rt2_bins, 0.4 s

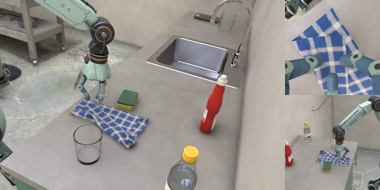R 370 236 966, -4 -11 -99, 88 47 -9, 27, tips 0 -22 145, 18 11 145, -18 11 145. Camera 759 -344 1469, -28 78 -56, 91 40 11

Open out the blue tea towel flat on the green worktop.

0 102 133 127 122 138 166 221 128 131 129 126 126 128 130 126 128
